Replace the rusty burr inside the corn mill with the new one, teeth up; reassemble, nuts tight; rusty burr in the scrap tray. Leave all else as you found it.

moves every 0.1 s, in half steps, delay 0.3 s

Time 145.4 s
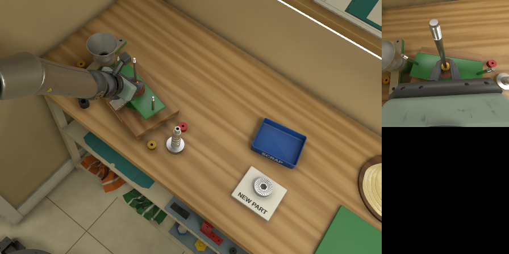C560 R481732422543571556580500439020e421625338

R500416500
R500414500
R500418500
R500430500
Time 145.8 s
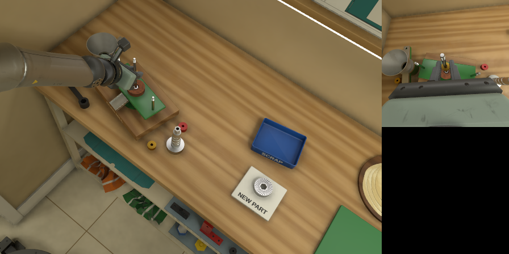C560 R481716423543571557580500439020e414617333

R500448500
R500470500
R501486502
hold
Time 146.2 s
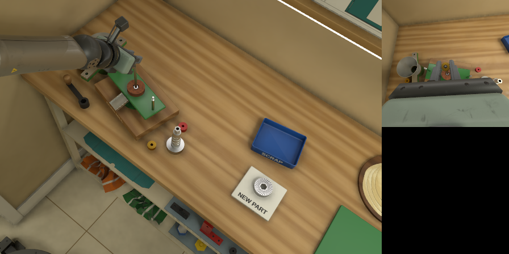C560 R481701422543571556579500439020e407612329

hold
hold
R493492496
R483488490500498500500
R464504481500496500500
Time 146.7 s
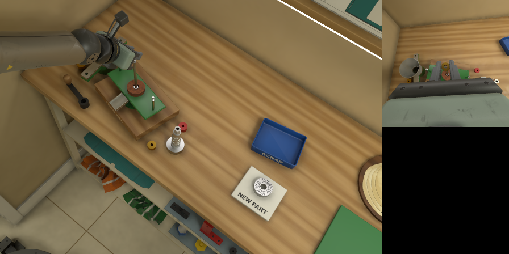C560 R481699423543571556580500439019e406612329

R447528473500496500500
R433546469500494500500
R428554464500492500500
R432564465498492501500
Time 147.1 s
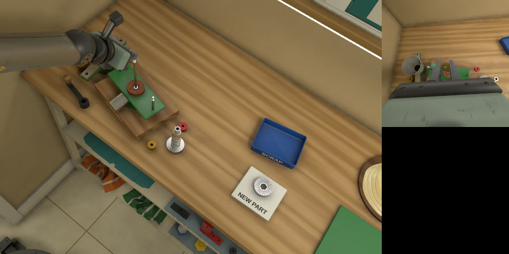C560 R476699420542570557581500441019e403609325

R439572469498494501500
R450584477501496502500
R462590482501496502500
R476596488
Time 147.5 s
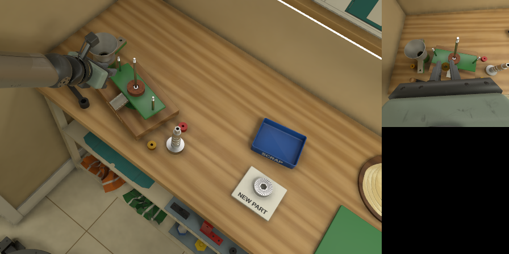C560 R460712412539571559584500445019e404608322

R486600494500498500500
R495600497e558556550
R499598498e555562549
R500584500e545558543
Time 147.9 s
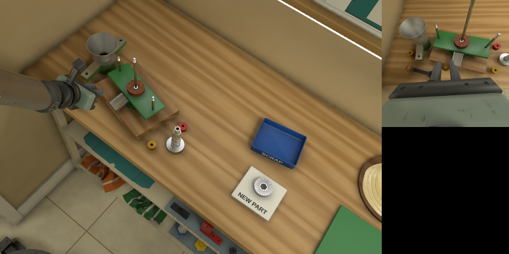C560 R453732409537571560585500447019e413616331

R500566500
R499546498
R499532498
R500516500
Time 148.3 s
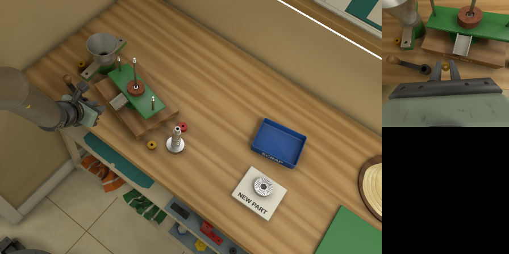C560 R453752409537571560585500447019e423628340

R500504500500500500521
hold
hold
hold
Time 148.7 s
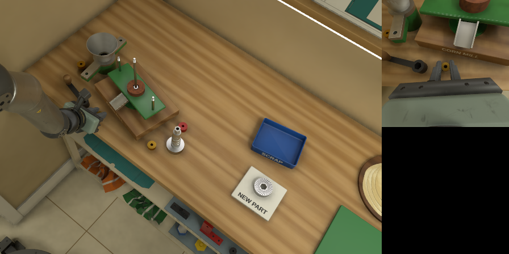C560 R453758408537571560585500447019e425631342

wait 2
R492484486
R482464472
R481452468
R489450474500500500508
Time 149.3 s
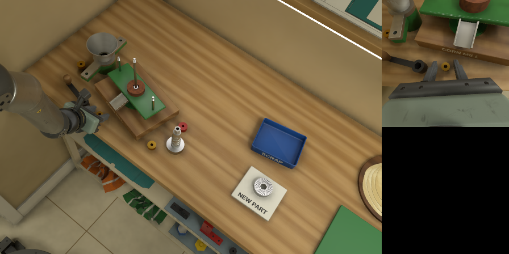C560 R453758408537571560585500447040e425630341

R513448494500502500500
R540446516500506500513
R560444529500508500500
R570440534500508500511
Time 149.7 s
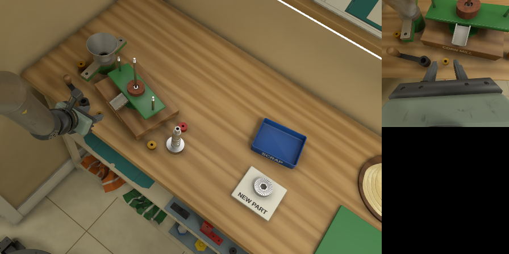C560 R450747402537571560585500447048e419621333

R574442533500508500500
R571444532500508500506
R555454526
R536468519500504500500
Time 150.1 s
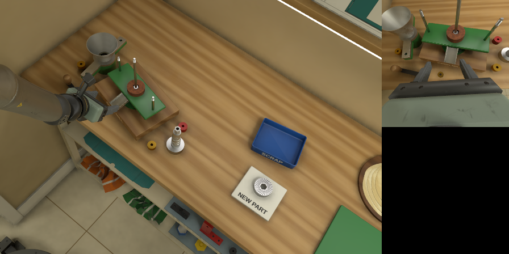C560 R465733409541571558581500442072e416617330

R521484509
R507494504
hold
hold
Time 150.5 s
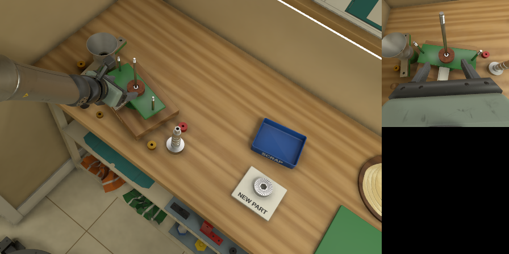C560 R474726413543571556579501439078e415616330

R508520512
R517542524
R526554532
R526550534499500498500
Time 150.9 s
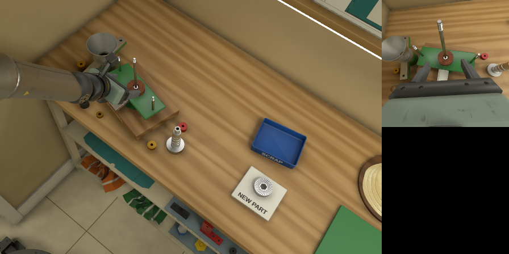C560 R475727414543571556579501439078e417618331

R520540528
R514526519
R508512508
R503504503
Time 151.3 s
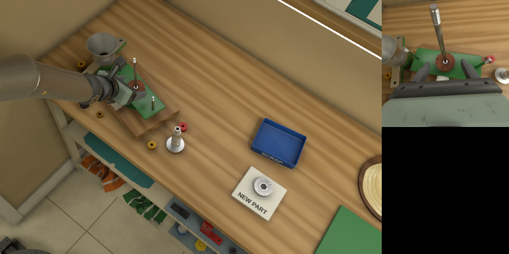C560 R480737421543571556579500439078e422627339

hold
R498498501500500500460
R500500500500500500460
R500500500500500500460
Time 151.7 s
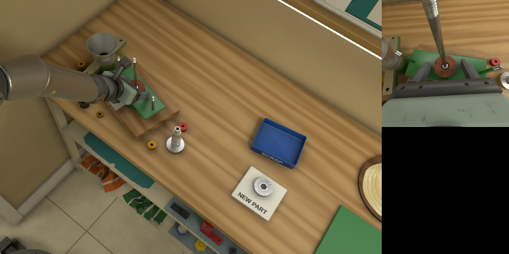C560 R481739423543571556579500439078e424629341

R500500500500500500490
R500500500500500500490
R500500500500500500490
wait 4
R500488500
R500476500
R500454500
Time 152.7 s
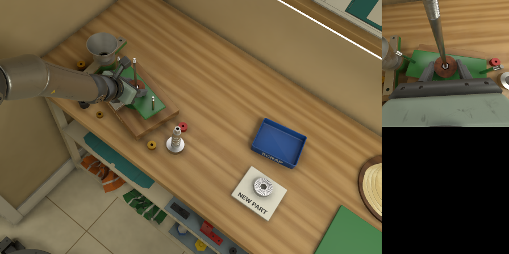C560 R481739423543571556579500439055e423629341

R500434500
R499418498
R499422496
R500424500
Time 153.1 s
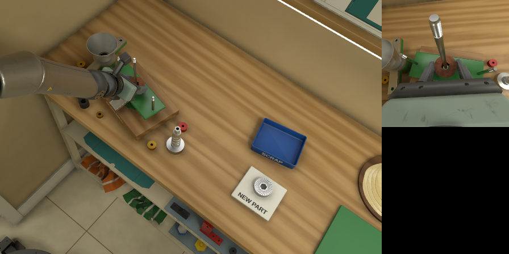C560 R481729423543571556579500439055e420624338

R500426500
R498422501
R500422500
R500436500
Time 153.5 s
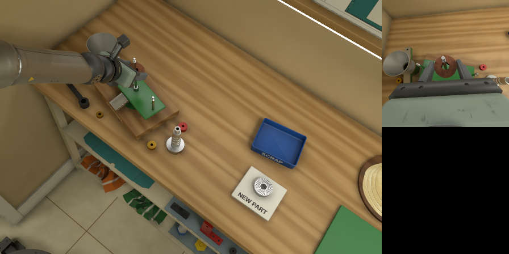C560 R481714423543571556579500439055e412617333

R500456500
R500474500
R502488499
hold
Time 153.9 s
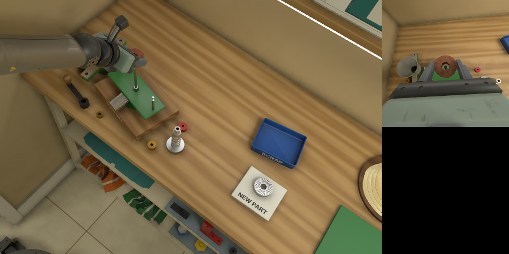C560 R481700423543571556580500439055e406612329

R500498500
hold
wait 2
B500494500
B500483500
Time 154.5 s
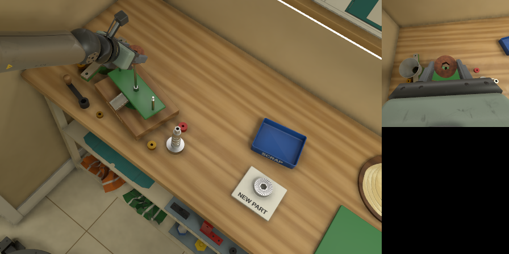C560 R481699423543571556579500439055e406612329

B500471500
B501460500
B501451501
R502500499 B500444501
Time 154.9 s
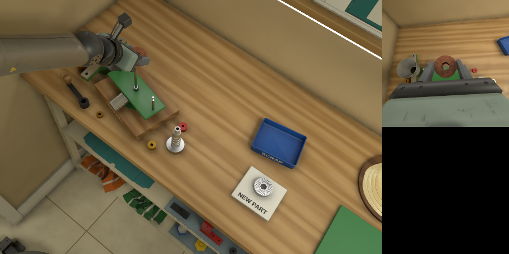C560 R487699418543571556579500439055e411612325

B500439500
B500437500
B500437500
B500438501
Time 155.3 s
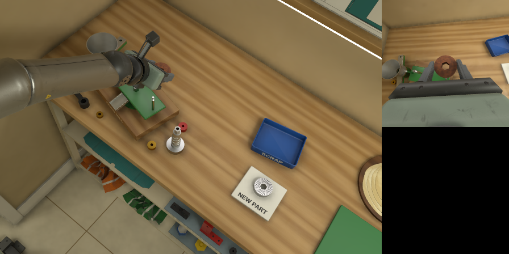C560 R506699404543571556580500439055e430612311

B500442501
B500449500
B500457500
B500467500
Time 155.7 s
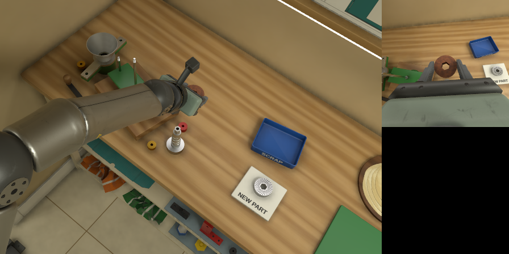C560 R528699388543571556580500440055e452612294

B500478500
B500490500
hold
hold
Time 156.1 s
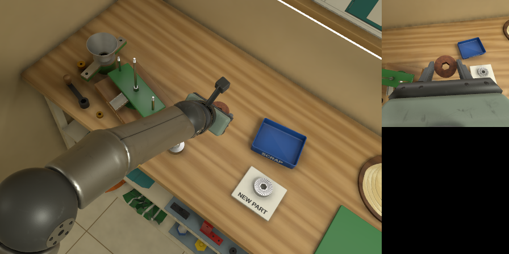C560 R540699378543571556580500440055e465612285

R521514502500502500500 B500499500
R547530505500504500500
R568544512500506500500
R577550514500508500500
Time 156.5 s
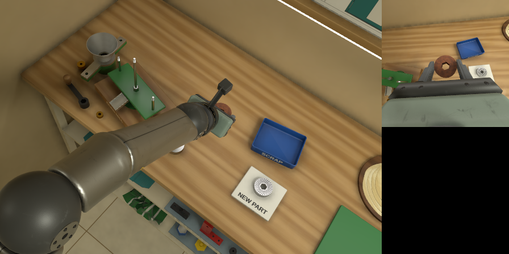C560 R541700379543571556579500439055e466613286

R583556514502508499500
R587558513502508499500
R587556513500508500500
R585556516499508498500
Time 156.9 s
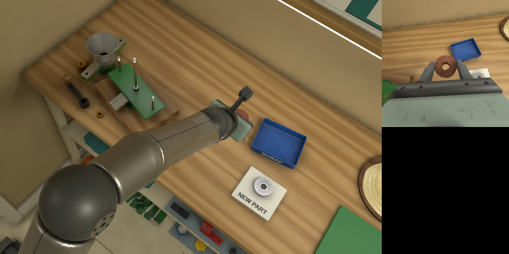C560 R558711381546571553576500435055e478623293

R585556514501508498500
R585556514502508499500
R587556513500508500500
R581554515500508500500
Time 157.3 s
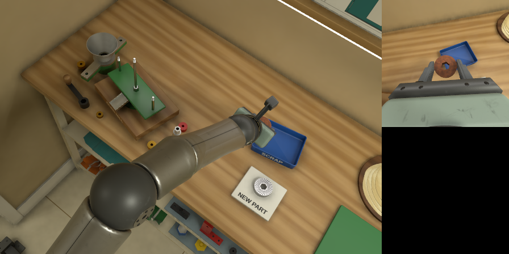C560 R577724385549571551572500430055e491639300

R563542511
R545526506501504498500
R524512504
R507504504
